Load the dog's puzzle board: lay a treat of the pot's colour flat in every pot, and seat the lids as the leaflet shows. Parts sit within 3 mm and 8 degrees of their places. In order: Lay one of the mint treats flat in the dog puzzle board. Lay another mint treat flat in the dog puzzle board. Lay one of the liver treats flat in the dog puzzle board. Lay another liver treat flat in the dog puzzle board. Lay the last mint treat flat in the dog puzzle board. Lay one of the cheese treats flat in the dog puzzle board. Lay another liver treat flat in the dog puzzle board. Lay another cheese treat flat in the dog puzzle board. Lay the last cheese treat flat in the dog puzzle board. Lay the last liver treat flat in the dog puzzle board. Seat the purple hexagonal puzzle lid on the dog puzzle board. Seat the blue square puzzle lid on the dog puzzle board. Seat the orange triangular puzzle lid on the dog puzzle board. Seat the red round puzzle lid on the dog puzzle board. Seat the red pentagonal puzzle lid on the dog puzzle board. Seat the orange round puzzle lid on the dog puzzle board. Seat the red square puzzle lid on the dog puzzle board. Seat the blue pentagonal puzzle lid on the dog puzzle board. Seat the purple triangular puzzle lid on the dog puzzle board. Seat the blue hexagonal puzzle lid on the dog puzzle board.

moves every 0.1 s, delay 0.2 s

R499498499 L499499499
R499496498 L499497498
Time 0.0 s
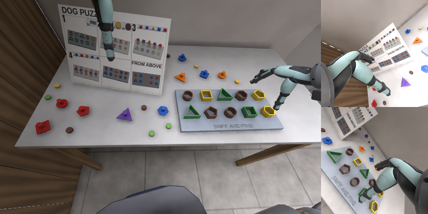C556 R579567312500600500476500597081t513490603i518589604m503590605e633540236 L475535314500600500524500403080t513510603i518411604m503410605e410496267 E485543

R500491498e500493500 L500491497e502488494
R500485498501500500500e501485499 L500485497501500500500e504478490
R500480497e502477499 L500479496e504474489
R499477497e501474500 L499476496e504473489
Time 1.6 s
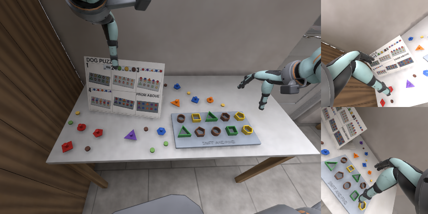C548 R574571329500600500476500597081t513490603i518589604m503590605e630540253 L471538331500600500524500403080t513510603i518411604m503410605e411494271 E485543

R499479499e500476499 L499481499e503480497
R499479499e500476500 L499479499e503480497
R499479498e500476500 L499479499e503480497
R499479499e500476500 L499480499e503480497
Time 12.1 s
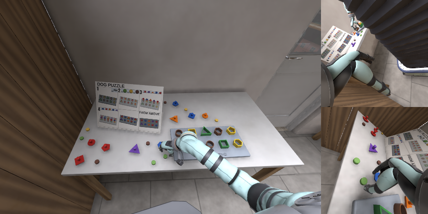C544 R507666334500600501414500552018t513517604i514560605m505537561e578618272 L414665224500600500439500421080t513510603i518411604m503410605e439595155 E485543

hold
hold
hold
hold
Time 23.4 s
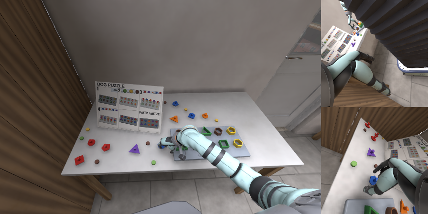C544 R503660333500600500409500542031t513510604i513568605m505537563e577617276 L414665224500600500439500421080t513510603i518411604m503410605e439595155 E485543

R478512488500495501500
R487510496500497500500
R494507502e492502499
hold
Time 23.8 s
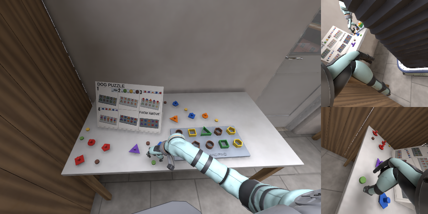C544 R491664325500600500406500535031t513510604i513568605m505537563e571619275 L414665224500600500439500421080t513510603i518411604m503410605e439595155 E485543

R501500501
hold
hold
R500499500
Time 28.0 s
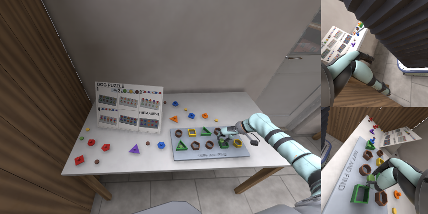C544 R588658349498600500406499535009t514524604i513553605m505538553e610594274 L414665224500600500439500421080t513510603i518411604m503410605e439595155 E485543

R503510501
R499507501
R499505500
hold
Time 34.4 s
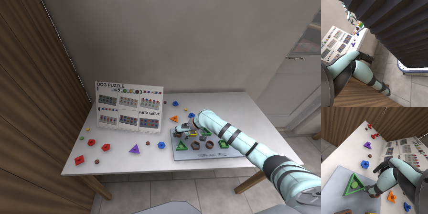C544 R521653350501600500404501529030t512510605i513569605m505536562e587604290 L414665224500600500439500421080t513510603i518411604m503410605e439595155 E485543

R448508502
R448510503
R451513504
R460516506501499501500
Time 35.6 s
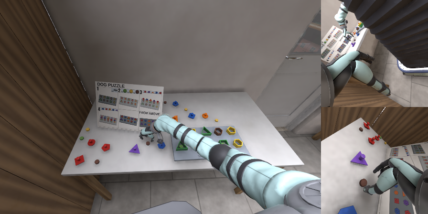C544 R481666355500600500404500528030t512510605i513569605m505536562e553606300 L414665224500600500439500421080t513510603i518411604m503410605e439595155 E485543

hold
hold
R502499500
hold
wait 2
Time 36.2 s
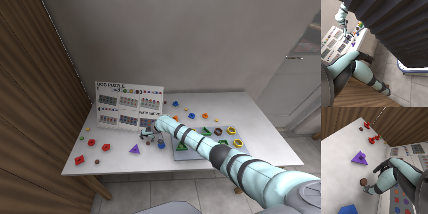C544 R482666355500600500404500528030t512510605i513569605m505536562e553606299 L414665224500600500439500421080t513510603i518411604m503410605e439595155 E485543

R501512499t501506500i500494500
R502524499t501512500i500489500
R502520499t500512500i500488500
R501511499t500511500i500489500
R501505500t500511500i501489500
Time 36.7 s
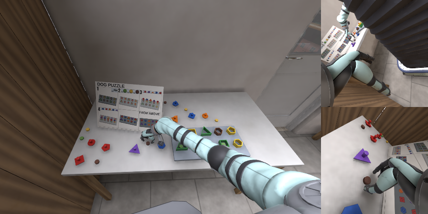C544 R482673355500600500404500528019t513517605i513561605m505536562e550607299 L414665224500600500439500421080t513510603i518411604m503410605e439595155 E485543

R500501500500500499500t500502499i500498499
Rt500509497i501491497m500500498
Rt501518493i502483493m500500497
R501500500t502521492i503480492
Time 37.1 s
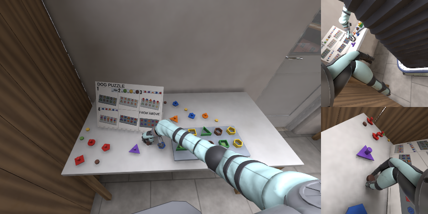C544 R482675355501600500404500528010t513523605i513555605m505536562e549606299 L414665224500600500439500421080t513510603i518411604m503410605e439595155 E485543

Rm500500497
R501497500t502521492i504479492m500500497
R501486500500501500500
R502474499500502500500m500500497
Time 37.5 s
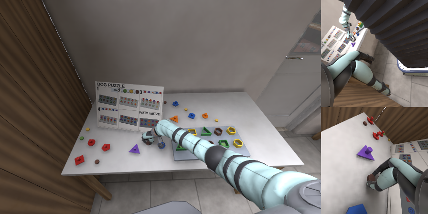C544 R482675355501600500404501528008t513525604i513554605m506537559e549606299 L414665224500600500439500421080t513510603i518411604m503410605e440595155 E485543

R514468497500502500500
R528467495500502501500e537504493
R540471494499502501500t505520493m500500498e543503490
R547475494499502500500e545500490
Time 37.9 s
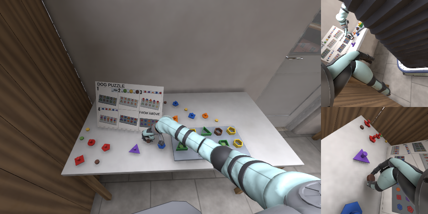C544 R486664354501600500405500531007t511526604i516554605m506537555e561608297 L414665224500600500439500421080t513510603i518411604m503410605e440595155 E485543

R550480495499502500500
R551484495499502500500t506521492m500501499
R552487496500502500500
R553491496500502500500
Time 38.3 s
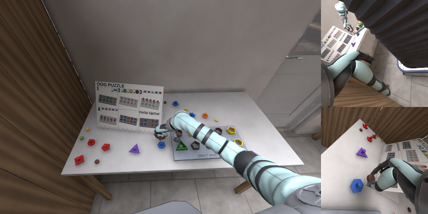C544 R506654351500600500406500534008t512525604i516554605m506537554e580606292 L414664224500600500439500421080t513510603i518411604m503410605e439595155 E485543

R554495496499502500500
R554499497499502500500
R552505497499502500500e526492479
R549511496500502500500
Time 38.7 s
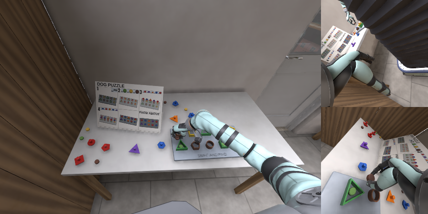C544 R529651349500600500407500537008t513525604i516554605m506538553e597602284 L414664224500600500439500421080t513510603i518411604m503410605e439595155 E485543

R539517497500502499500
R527521498500502499500
R514517499t505521492
R504511500
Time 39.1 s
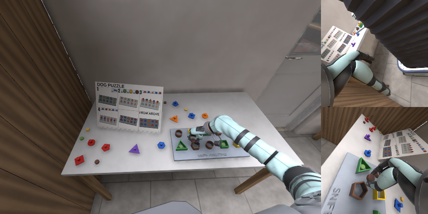C544 R548658348500600500408500540008t513525604i516554605m506538553e602601277 L414665224500600500439500421080t513510603i518411604m503410605e439595155 E485543

R499508500
R499506500
hold
hold
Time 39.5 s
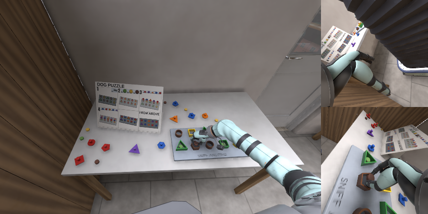C544 R550663347500600500409500540009t515525604i516554605m506538553e601603276 L414665224500600500439500421080t513510603i518411604m503410605e439595155 E485543

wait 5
R499499500
hold
R499499500
hold
hold
R500500502t502511497i500488496
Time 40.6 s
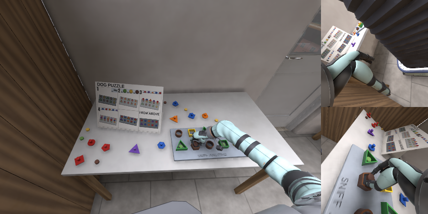C544 R550664347500600500409500540009t516525604i516554605m506538553e601603276 L414665224500600500439500421080t513510603i518411604m503410605e439595155 E485543

R501501503t499500500i500499500
Rt500499500i500501500
Rt500499500i501502500
Rt500499500i500503500
Rt500498499i500503500
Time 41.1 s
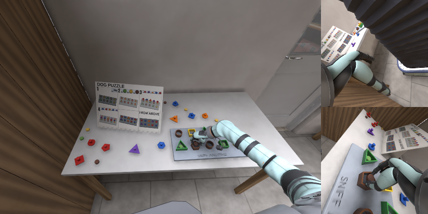C544 R551664348500600500409500540011t515523604i516555605m506538553e600603276 L414665224500600500439500421080t513510603i518411604m503410605e439595155 E485543

R500498500t499492500i499508501m500499503
R500495500t498491500i499510500m500499506
R499486500t498495500i497510500m500499506
R499479500499501500500i497502499m500500505
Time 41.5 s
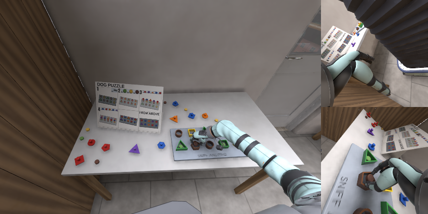C544 R551664348500600500409500540018t515518604i516561606m506537555e601603276 L414665224500600500439500421080t513510603i518411604m503410605e439595155 E485543

R500484500i498498500m500500504
hold
Ri500498500
hold
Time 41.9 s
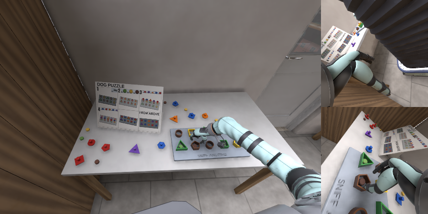C544 R551658348500600500409501541023t513515604i513565605m506536561e603600277 L414665224500600500439500421080t513510603i518411604m503410605e439595155 E485543

R499497500500499500500t499496501i500503500
R496489499500495500500t499495500i500505500
R492480497500492500500i500505500
R481476494500494500500t500497500
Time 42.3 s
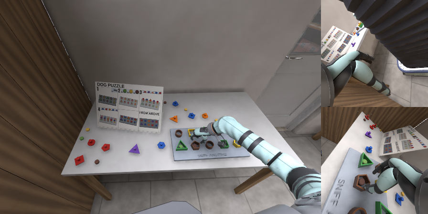C544 R550656348500600500408500538026t513512604i513566605m506536562e603599278 L414665224500600500439500421080t513510603i518411604m503410605e439595155 E485543

R472477491500497500500
R473481493500500501500
R479486497500502501500
R488492499
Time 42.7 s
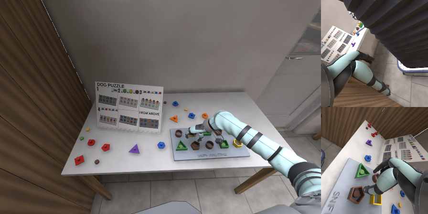C544 R540647345500600500406500533031t513509604i513569605m506536562e604597280 L414665224500600500439500421080t513510603i518411604m503410605e439595155 E485543

hold
hold
hold
B501500503
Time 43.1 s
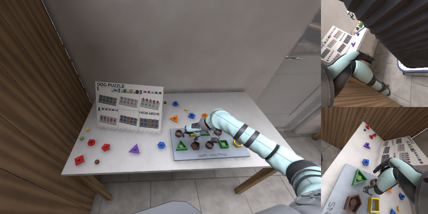C544 R537645345500600500406500535031t513509604i513569605m506536562e603597281 L414665224500600500439500421080t513510603i518411604m503410605e439595155 E485543

R499499500 B505501511
B510502524
B515503536
B519503547
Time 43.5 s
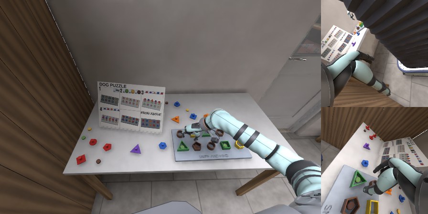C544 R537645345500600500406500535031t513509604i513569605m506536562e603597283 L413665225500600501439500421080t513510603i518411604m503410605e439595156 E485543

B523504556
B526506564
B529507571
B530507575
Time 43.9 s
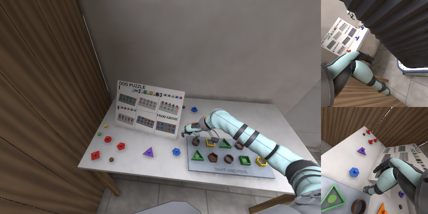C544 R537645345500600500406500535031t513509604i513569605m506536562e603597282 L413664224500600500439500421080t513510603i518411604m503410605e438595155 E485543

B531506575
B531506574
B529507572
B527506568
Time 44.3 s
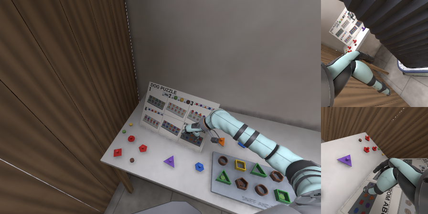C544 R537645345500600500406500535031t513509604i513569605m506536562e603597281 L414665224500600500439500421080t513510603i518411604m503410605e439595155 E485543

B525505560
B521504551
B517503541
B512502529
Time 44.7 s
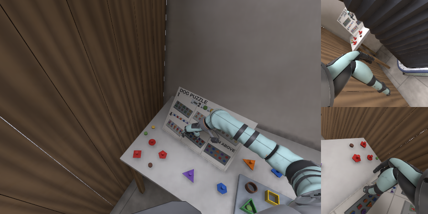C544 R537645344500600500406500535031t513509604i513569605m506536562e604597281 L414665224500600500439500421080t513510603i518411604m503410605e439595154 E485543

B507501517
hold
hold
hold
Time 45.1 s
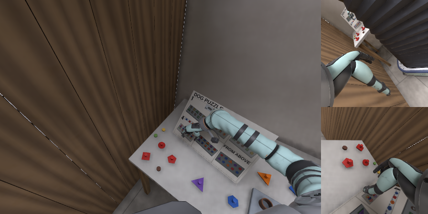C544 R537645344500600500406500535031t513509604i513569605m506536562e604597281 L414665224500600500439500421080t513510603i518411604m503410605e439595154 E485543

hold
hold
hold
E495501
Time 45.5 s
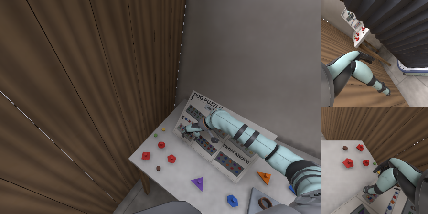C544 R537645345500600500406500535031t513509604i513569605m506536562e603597282 L414665224500600500439500421080t513510603i518411604m503410605e439595155 E485543

E474506
E442513
E410521
E389526
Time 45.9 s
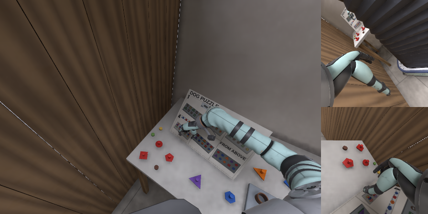C545 R526645348500600500403500525031t513509604i513569605m506536562e598597292 L415664216500600500447500415080t513510603i518411604m503410605e447595150 E480544

E385527
E399523
E430516
hold
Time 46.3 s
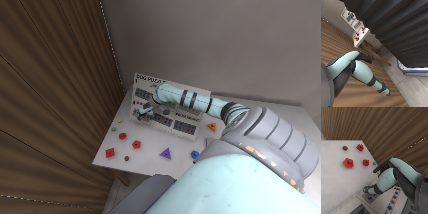C551 R468643350500600500402500478031t513509604i513569605m506536562e558595332 L430662182500600500491500400080t513510603i518411604m503410605e489593137 E453550

hold
hold
hold
hold
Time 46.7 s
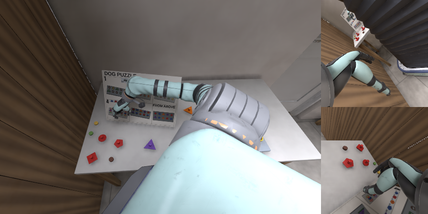C553 R453642345500600500406500466031t513509604i513569605m506536562e544594340 L437662174500600500504500400080t513510603i518411604m503410605e501592138 E445552

hold
R499500498
R495504487500503500500
R491509475500505500500
R489514463500506500500
R487518454500506500500
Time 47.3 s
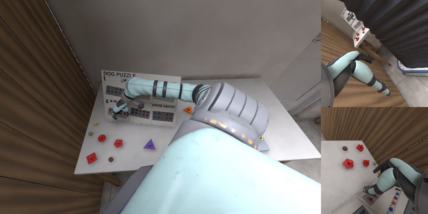C553 R451644342500600500405500468031t513509604i513569605m506536562e544597338 L437662174500600500504500400080t513510603i518411604m503410605e501592137 E445552

R487519450500506500500e492528471
R488519450500506500500e491529466
R489519450500506500500e491527463
R489518451501506500500
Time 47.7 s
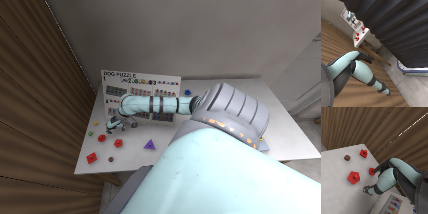C553 R446652322500600500403500477031t513509604i513569605m506536562e540608326 L437662174500600500504500400080t513510603i518411604m503410605e501592138 E445552

R490516456501506500500
R492513465500506500500
R494510482
R496507497
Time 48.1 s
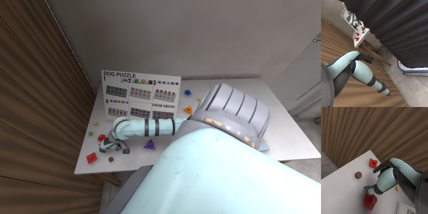C553 R441660302500600500401501486031t513509604i513569605m506536562e536617311 L437662174500600500504500400080t513510603i518411604m503410605e501592138 E445552

R497503502
hold
R500500501
hold
